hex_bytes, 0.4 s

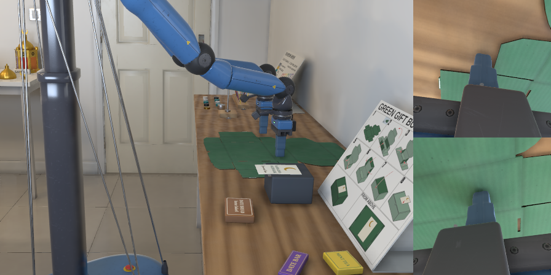R 262 489 1592, 1 100 0, 12 -1 -99, 0. L 234 479 1858, 0 100 0, 11 0 -99, 0. Base. Camera 1304, 1 27 96, 100 -2 0

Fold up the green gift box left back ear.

800800800800800800FFF83281383180180281CFFF800800800
